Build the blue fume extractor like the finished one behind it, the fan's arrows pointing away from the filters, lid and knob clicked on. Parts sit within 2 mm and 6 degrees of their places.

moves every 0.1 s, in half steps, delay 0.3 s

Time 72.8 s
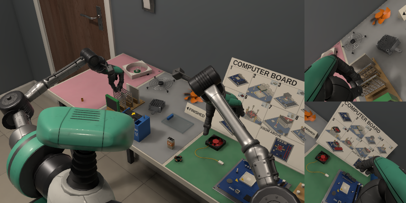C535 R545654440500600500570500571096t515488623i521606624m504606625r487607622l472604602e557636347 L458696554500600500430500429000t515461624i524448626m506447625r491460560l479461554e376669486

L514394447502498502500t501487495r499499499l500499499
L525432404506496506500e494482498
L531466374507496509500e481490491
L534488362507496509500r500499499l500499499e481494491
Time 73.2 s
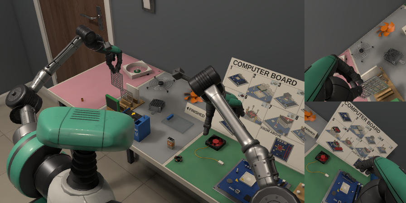C535 R545654440500600500570500571096t515488623i521606624m504606625r487607622l472604602e557636347 L458671553500600500430500429000t515461624i524448626m506447625r491459557l479460552e383665489

L536506360505496508500
L536518366506496506500
L528546396504498506500
L519570431502500504500
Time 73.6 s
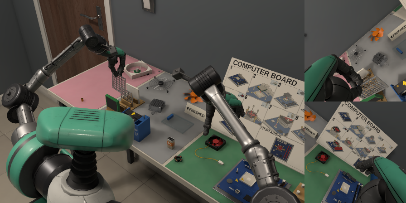C535 R545654440500600500570500571096t515488623i521606624m504606625r487607622l472604602e557636347 L464664527495600506432501426000t515461624i524448626m506447625r490458556l478458551e381662488

L508572467500500502500
L503556488
L500530496
hold
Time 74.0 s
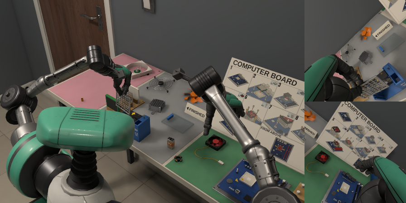C535 R545654440500600500570500571096t515488623i521606624m504606625r487607622l472604602e557636347 L468674508491599510433501425000t515461624i524448626m506447625r490458556l478458551e380663487

hold
L500500500
hold
hold
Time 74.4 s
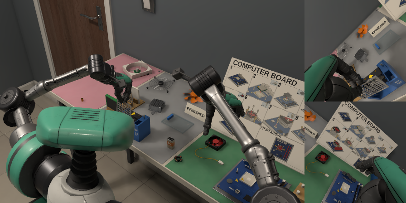C535 R545654440500600500570500571096t515488623i521606624m504606625r487607622l472604602e557636347 L468680508491599509433501425000t515461624i524448626m506447625r490458556l478458551e378665486

L500498500
hold
hold
L502500500504496498500
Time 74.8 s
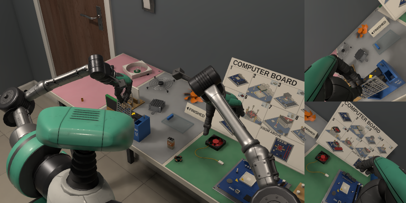C535 R545654440500600500570500571096t515488623i521606624m504606625r487607622l472604602e557636347 L468680508491599509433501425000t515461624i524448626m506447625r490458556l478458551e378665486

L502504500506490494500
L504506498508488495500
L504504498508488495500
L502504500
L500506500
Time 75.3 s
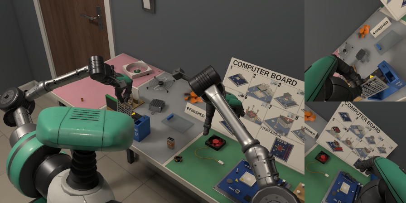C535 R545654440500600500570500571096t515488623i521606624m504606625r487607622l472604602e557636347 L469680508492599511436504423000t515461624i524448626m506447625r490458556l478458551e377665486

L500508500502500500500
L502510500t503487496i497509497r500499499
L502506498
L504502496
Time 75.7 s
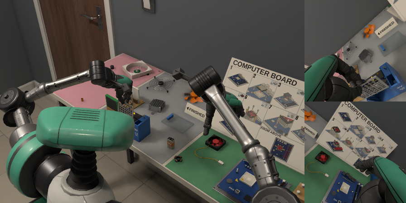C535 R545654440500600500570500571096t515488623i521606624m504606625r487607622l472604602e557636347 L469681508494599514440508420000t515461624i524448626m506447625r490458556l478458551e377666486

L500502498496500496500
L496504502493500491500
L492504505493500489500
L491504507493500491500
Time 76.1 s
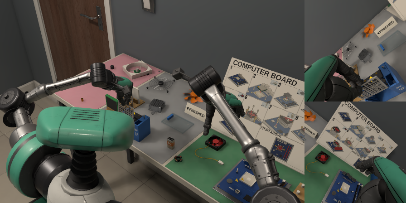C535 R545654440500600500570500571096t515488623i521606624m504606625r487607622l472604602e557636347 L470683508494599515440509420000t515461624i523449626m506447625r490457556l478458551e377666486

L492506505493500491500
L492506505495500492500
L494506504
L496506502498500498500
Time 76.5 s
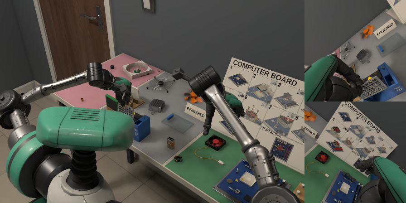C535 R545654440500600500570500571096t515488623i521606624m504606625r487607622l472604602e557636347 L469684508500599510441508420000t515461624i523449626m506447625r490457556l478458551e374667484

hold
hold
hold
L500516500
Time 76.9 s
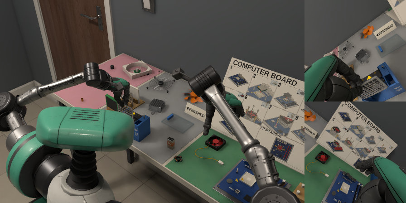C535 R545654440500600500570500571096t515488623i521606624m504606625r487607622l472604602e557636347 L468685509504600507441508420000t515461624i523449626m506447625r490457555l478458551e371667482

L500532500
L500544500t502487495i499508496
L498544500
L498548500
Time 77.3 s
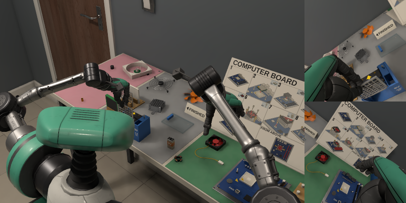C535 R545654440500600500570500571096t515488623i521606624m504606625r487607622l472604602e557636347 L468687509504600507441508420000t515461624i523449626m506447625r490457555l478458551e370667481

L500546498
L500538500
L500530500t501490497i498506498m500504499
L500518500t500497499i499502499m500501499
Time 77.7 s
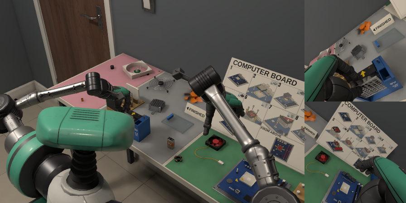C535 R545654440500600500570500571096t515488623i521606624m504606625r487607622l472604602e557636347 L468696509504600507441508420000t515461624i524449625m506447625r490457555l478458551e368669479

Lt500501500i500499500m500499500
Lt500501500
Lt500502500i500498500m500498500
Lt500502500i500498500m500498500
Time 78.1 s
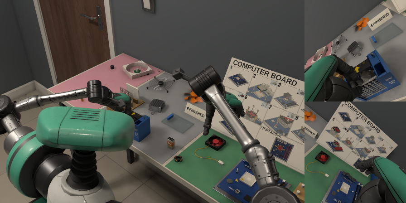C535 R545654440500600500570500571096t515488623i521606624m504606625r487607622l472604602e557636347 L468703509504600507441508420000t515462624i524448626m507447625r490457555l478458551e367669479

L500500500t500503500i500497500m500497500
Lt500502500i500495500m500497500r500501502l500501501
Lm500497500r500502506l501502505
L500492498r500501504l500501504
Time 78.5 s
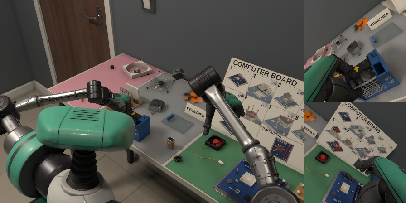C535 R545654440500600500570500571096t515488623i521606624m504606625r487607622l472604602e557636347 L468703509504600507441508420004t515464624i524446626m507444625r490457555l478458551e367669479

L500474498i499499500r500502504l501502504
L500450500r500501505l501502503
L498424502l501501503
L493414514500502502500t500504500i500496500m500496500r500499503l500500502
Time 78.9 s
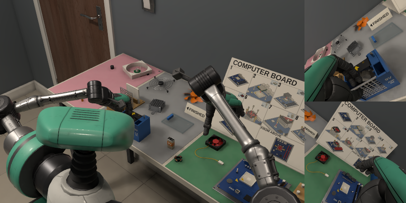C535 R545654440500600500570500571096t515488623i521606624m504606625r487607622l472604602e557636347 L468703509504600507441508420010t515466624i524441625m507441625r490459560l479460555e367669479

L474426548498506502500t500507500i500493500m500493500r500500502
L460448583496508504500l500500501
L446474606494510504500i500496500l500500501
L446494612494512504500
